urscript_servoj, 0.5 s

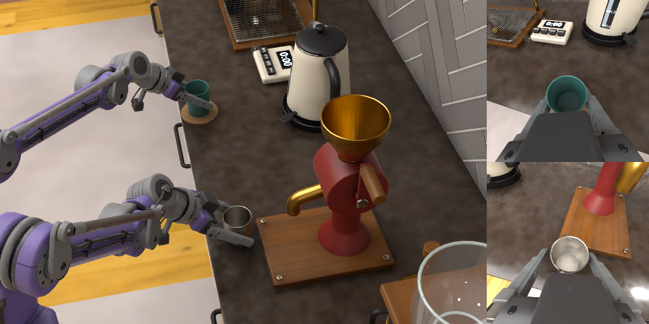R joints -13 10 126 -41 56 63, 513 -179 42, 58 -40 -71, -57 -82 0, 80. L joints 2 51 95 28 44 -41, 805 131 42, 64 -30 -71, -43 -90 0, 56. Torso joints 290. Camera -265 -761 1204, 57 41 -71, 55 -83 -4
servoj([-0.2257, 0.1792, 2.1971, -0.7162, 0.9745, 1.0965]) # right
rq_move(0) # right
servoj([0.0384, 0.8938, 1.6539, 0.4887, 0.7725, -0.7142]) # left
rq_move(75) # left
set_torso([0.290])

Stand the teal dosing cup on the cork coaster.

servoj([-0.2162, 0.1982, 2.2106, -0.7102, 0.9684, 1.0875]) # right
rq_move(128) # right
servoj([0.0384, 0.8950, 1.6573, 0.4899, 0.7712, -0.7151]) # left
rq_move(0) # left
